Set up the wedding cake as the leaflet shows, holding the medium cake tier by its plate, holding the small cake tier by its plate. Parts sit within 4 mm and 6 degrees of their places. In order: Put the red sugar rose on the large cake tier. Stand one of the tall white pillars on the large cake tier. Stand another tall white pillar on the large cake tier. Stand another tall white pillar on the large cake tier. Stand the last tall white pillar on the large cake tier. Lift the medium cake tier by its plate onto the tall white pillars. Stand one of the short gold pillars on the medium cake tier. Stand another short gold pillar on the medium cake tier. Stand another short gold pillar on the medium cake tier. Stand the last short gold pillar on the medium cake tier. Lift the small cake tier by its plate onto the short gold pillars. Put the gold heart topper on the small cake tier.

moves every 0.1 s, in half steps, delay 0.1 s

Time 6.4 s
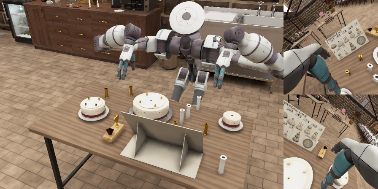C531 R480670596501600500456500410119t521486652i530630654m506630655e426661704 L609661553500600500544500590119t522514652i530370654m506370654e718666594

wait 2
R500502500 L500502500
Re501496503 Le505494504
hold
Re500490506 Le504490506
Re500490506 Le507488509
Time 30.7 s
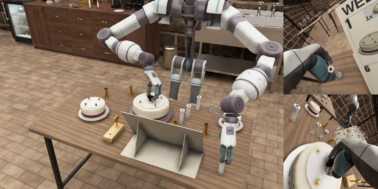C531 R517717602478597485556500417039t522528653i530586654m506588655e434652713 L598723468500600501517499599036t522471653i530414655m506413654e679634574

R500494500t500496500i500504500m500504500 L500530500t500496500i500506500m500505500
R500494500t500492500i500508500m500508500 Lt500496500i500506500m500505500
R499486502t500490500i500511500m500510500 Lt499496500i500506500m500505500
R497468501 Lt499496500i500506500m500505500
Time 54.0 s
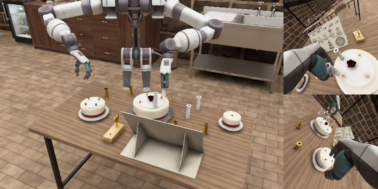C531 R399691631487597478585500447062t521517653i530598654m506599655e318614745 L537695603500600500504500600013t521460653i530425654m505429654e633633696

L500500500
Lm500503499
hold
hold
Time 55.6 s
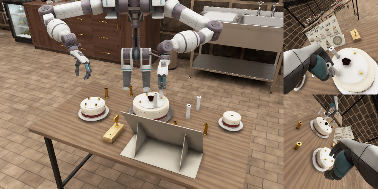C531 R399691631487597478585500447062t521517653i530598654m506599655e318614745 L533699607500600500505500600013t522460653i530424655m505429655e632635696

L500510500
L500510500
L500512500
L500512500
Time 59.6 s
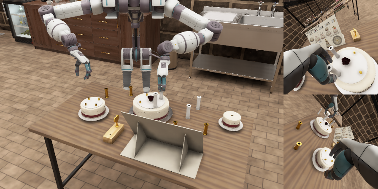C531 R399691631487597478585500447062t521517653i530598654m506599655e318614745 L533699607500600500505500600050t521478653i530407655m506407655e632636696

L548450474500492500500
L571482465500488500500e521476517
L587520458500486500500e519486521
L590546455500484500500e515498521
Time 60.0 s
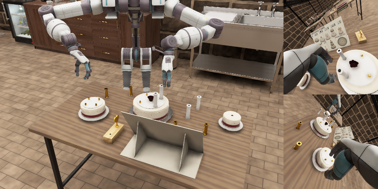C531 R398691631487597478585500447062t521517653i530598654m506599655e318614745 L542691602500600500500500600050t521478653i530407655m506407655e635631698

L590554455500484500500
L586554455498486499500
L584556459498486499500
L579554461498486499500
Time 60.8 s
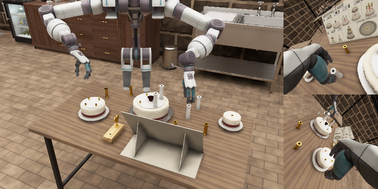C531 R399691631486597478585500447062t521517653i530598654m506599655e318614745 L574712586500600500481500598050t521478653i530407655m506407655e637635703

L503508499
L499502502500500500500
hold
L500500500
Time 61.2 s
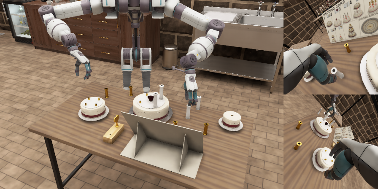C531 R399691631487597478585500447062t521517653i530598654m506599655e318614745 L576715585500600500480500598050t521478653i530407655m506407655e637635703

L498502499t500498500i499501500m500502500
L498516499t500494500i499505500m500505500
L499532502m500505500
L499548502t500495500i500505500m500505500
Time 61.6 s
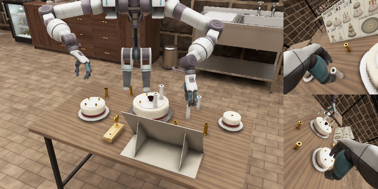C531 R399691631487597478585500447062t521517653i530598654m506599655e318614745 L576717585500600500480500598044t521474653i530410655m506410655e637635703

L500554500t500496500i500505500m500505500
L500550500t500496500i500505500m500505500
L500538500t500496500i500505500m500505500
L500518500t500496500i500505500m500505500
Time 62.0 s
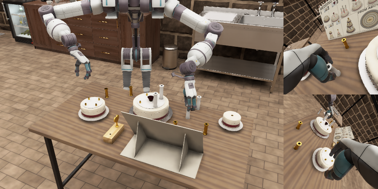C531 R399691631487597478585500447062t521517653i530598654m506599655e318614745 L576727585500600500480500598033t521469653i529416655m506416655e635640703

Lt500495500i500505500m500505500
Lt500495500i500505500m500505500
Lt500495500i500505500m500505500
Lt500495500i500505500m500505500
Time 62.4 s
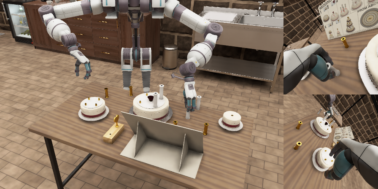C531 R399691631487597478585500447062t521517653i530598654m506599655e318614745 L576729585500600500480500598021t522464653i529422655m506422655e634641703

Lt500495500i500505500m500505500
Lt500500499i500501500m500505500
Lt500497499i500503499m500501499
Lt500492498i500505498m500501499
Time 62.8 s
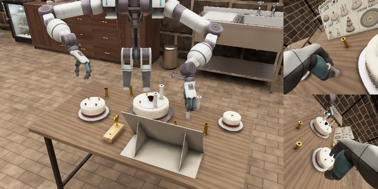C531 R399691631487597478585500447062t521517653i530598654m506599655e318614745 L576729585500600500480500598017t521463654i530425655m506427655e634641703

L500498500t501489498i500506498
L497482501m500502499
L496460505m500503499e511478500
L488434514i500506498m500504498
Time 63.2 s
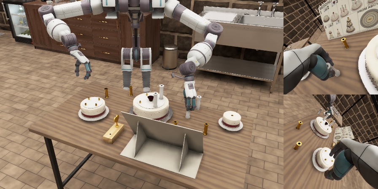C531 R399691631487597478585500447062t521517653i530598654m506599655e318614745 L576726585500600500480500598014t522460653i530426655m506425655e635641703

L475420529
L458422548t500491497
L443436565t500489497i499507498
L434448574502498501500
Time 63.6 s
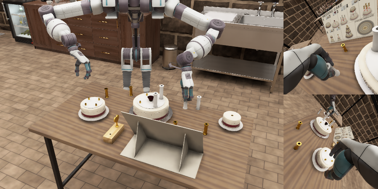C531 R399691631487597478585500447062t521517653i530598654m506599655e318614745 L570711592500600499480501598014t522460653i530426654m506426654e638635705

L434452576m501504498e508486506
L431454577
L430454579
L430456579503498499500
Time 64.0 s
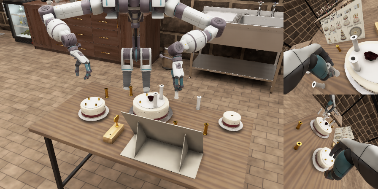C531 R399691631487597478585500447062t521517653i530598654m506599655e318614745 L556701608500600499479501598013t522460653i529426654m506426654e641633707

L427458576
L417462559e475510466
L404468538e457518443
L396478506e435528423
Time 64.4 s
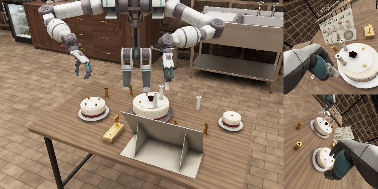C531 R399691631486597478585500447062t521517653i530598654m506599655e318614745 L540692622500600499478501598013t522460653i529426654m506426654e639634704

L391492481e419538412
L397502466e415536417
L409514464500498500500e419532429
L435522473
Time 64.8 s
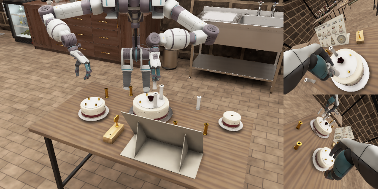C531 R398692631486597478585500447062t521517653i530598654m506599655e318614745 L519691619500600501478500598013t522460653i529426654m506426654e624640688

L463528485
L486524496
hold
hold
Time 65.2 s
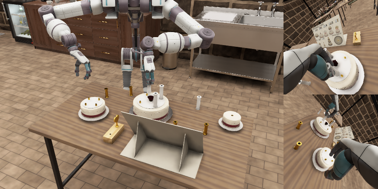C531 R399691631487597478585500447062t521517653i530598654m506599655e318614745 L512696616500600500477500597013t522460653i529426654m506426654e615645682

hold
hold
L497502501
L495504502
L491506505
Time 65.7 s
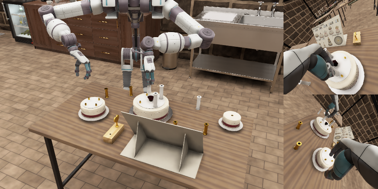C531 R399691631487597478585500447062t521517653i530598654m506599655e318614745 L512696616500600500477500597013t522460653i529426654m506426654e615645682

L490506504
L490506504
L491504505
L491504505
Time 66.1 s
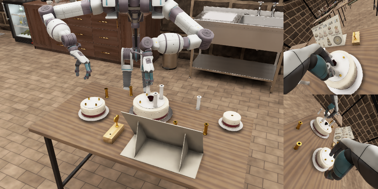C531 R399691631487597478585500447062t521517653i530598654m506599655e318614745 L510697617500600500477500597013t522460653i529426654m506426654e613646682

L491506505
L494508504
L497510503
L497510501
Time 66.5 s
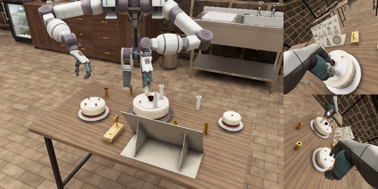C531 R399691631487597478585500447062t521517653i530598654m506599655e318614745 L508698618500600500477500597013t522460653i529426654m506426654e612648681

L500510500
L500510500
L500510500
L500512500
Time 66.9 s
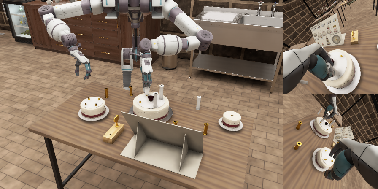C531 R399691631487597478585500447062t521517653i530598654m506599655e318614745 L508701618500600500477500597013t522460653i529426654m506426654e612649682

L500510500
L500512500
L500510500
L500512500
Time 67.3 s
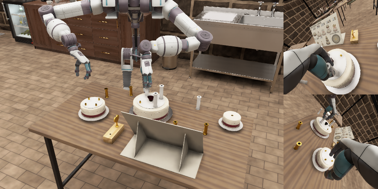C531 R399691631487597478585500447062t521517653i530598654m506599655e318614745 L508703618500600500477500597013t522460653i529426654m506426654e612650682

L500510500e501496498
L500500500e500500500
hold
hold
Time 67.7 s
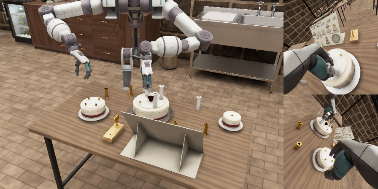C531 R399691631487597478585500447062t521517653i530598654m506599655e318614745 L508704618500600500477500597013t522460653i529426654m506426654e612650682

hold
hold
hold
Lt499490497m500504499
Lt500496499i500503499m500502500
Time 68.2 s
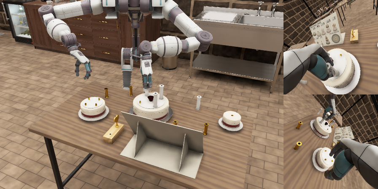C531 R399691631487597478585500447062t521517653i530598654m506599655e318614745 L508704618500600500477500597013t522460653i529426654m506426654e612650682

Lt500501500i500499500m500500499
Lm500499500
Li500499500
Lt500501500i500499500m500499500
Lt500502500i500498500m500498500
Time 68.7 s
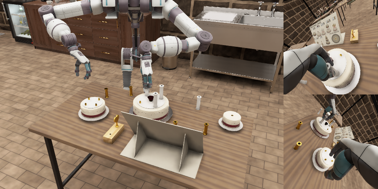C531 R399691631487597478585500447062t521517653i530598654m506599655e318614745 L508704618500600500477500597016t522462653i530425655m506424654e612650682

Lt500506500i500493500m500493500
Lt500509500i500489500m500488500
Lt500511500i500488500m500488500
Lt500511500i500488500m500489500
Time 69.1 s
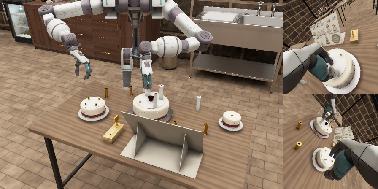C531 R399691631487597478585500447062t521517653i530598654m506599655e318614745 L508704618500600500477500597028t521467653i530419655m506418654e612650682

Lt500507500
hold
hold
hold
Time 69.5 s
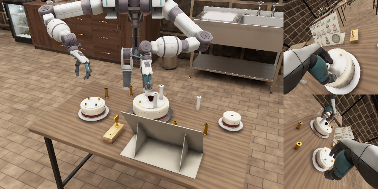C531 R399691631487597478585500447062t521517653i530598654m506599655e318614745 L508704618500600500477500597049t521477653i530407655m506407654e612650682

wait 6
L499490502
L500476500
L500462500
L504456500
L520442500
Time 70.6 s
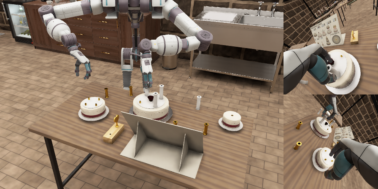C531 R399691631487597478585500447062t521517653i530598654m506599655e318614745 L508700618500600500477500597049t521477653i530407655m506407654e612649682

L538428496e533458505
L565434495500498500500e552450522
L589456494e565454542
L606480494502496501500e573462559
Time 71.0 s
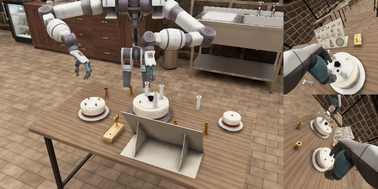C531 R398691631487597478585500447062t521517653i530598654m506599655e318614745 L515687617500600499477501597050t521477653i530407655m506407654e618641683

L612492492502494501500e574466567
L612500492e568468570
L610502491500496500500e563466572
L611514494500494500500e559468572
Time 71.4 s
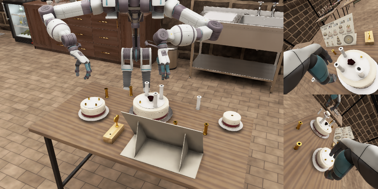C531 R399691631487597478585500447062t521517653i530598654m506599655e318614745 L538684616500600500474500597050t521477653i530407655m506407654e633634697

L610518491e551468571
L607530493500496500500e543474568
L603540493500496500500e537478563
L598550493500494500500e531484556
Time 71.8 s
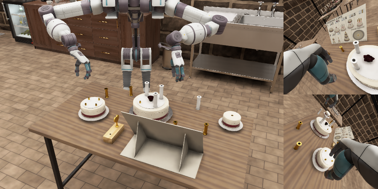C531 R399691631487597478585500447062t521517653i530598654m506599655e318614745 L560688614500600500471500596050t521477653i530407655m506407654e644628711

L596558494500494500500e525488549
L593562495e521488543
L591562495498496499500
L585562494498496499500
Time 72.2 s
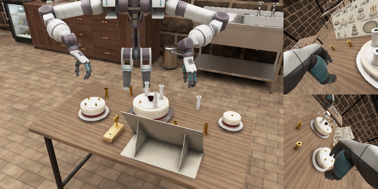C531 R399691631487597478585500447062t521517653i530598654m506599655e318614745 L580699613500600501468499595050t521477653i530407655m506407654e650625722

L578560495498496499500
L560554497500496500500
L538544498
L516528498
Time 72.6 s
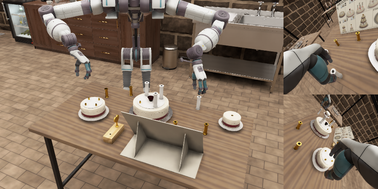C531 R399691631487597478585500447062t521517653i530598654m506599655e318614745 L596711612500600501465499594050t521477653i530407655m506407654e652624727

hold
hold
hold
L500518500t500498500i500501500
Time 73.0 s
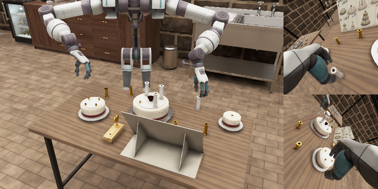C531 R399691631487597478585500447062t521517653i530598654m506599655e318614745 L598715611500600500465500594050t521477653i530407655m506407654e652625727

L501536498t500494500i500504500m500504500
L501552498t500494500i500505500m500505500
L501552498t500495500i500505500
L500548500t500496500i500505500m500505500
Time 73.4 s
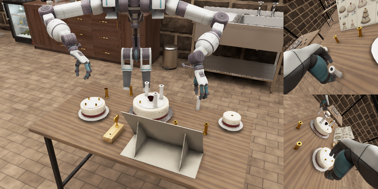C531 R399691631487597478585500447062t521517653i530598654m506599655e318614745 L598721611500600500465500594042t521473653i530410655m506410654e651628726

L497534501t500496500i500505500m500505500e493510491
L499518502t500496500i500505500m500505500
Lt500496500i500505500m500505500
Lt500496500i500505500m500505500
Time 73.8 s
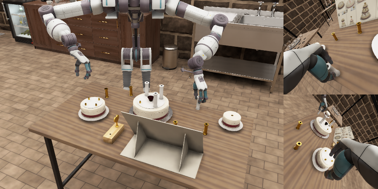C531 R399691631486597478585500447062t521517653i530598654m506599655e318614745 L598728611500600500465500594032t522468653i530416655m506416654e650631725

L500502500t500496500i500505500m500505500
Lt500496500i500505500m500505500
Lt500495500i500505500m500505500
Lt500495500i500505500m500505500
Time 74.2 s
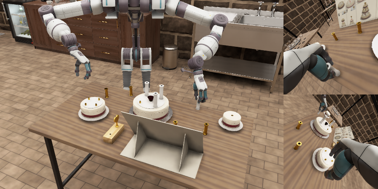C531 R399691631487597478585500447062t521517653i530598654m506599655e318614745 L598729611500600500465500594021t522464653i530422655m506422654e649631725

Lt499495500i500505500m500505500
Lt500499500i500501500m500501500
L500496500t500494498i500503499m500501499
L498480499t501489497i500505498m500502499
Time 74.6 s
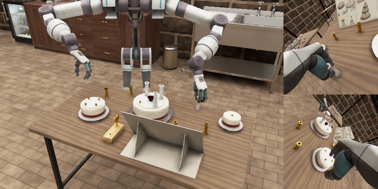C531 R399691631487597478585500447062t521517653i530598654m506599655e318614745 L598729611500600500465500594015t521462654i530426655m506426655e649631725

L494456498t501487496i500507497m500503498
L484430496m500504498
L471412492500502500500i500509497m501505498
L449408487500506500500t501490498i500508498
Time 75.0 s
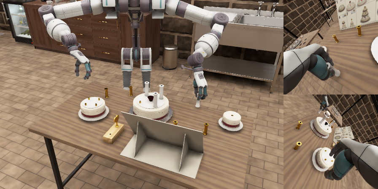C531 R399691631486597478585500447062t521517653i530598654m506599655e318614745 L597721611500600500465500594013t521459653i530426654m505425654e650628726

L433416485500510500500
L421422482500514500500t501489497i499508498e489492465
L417426481500516500500
L414426482502518501500t502488496
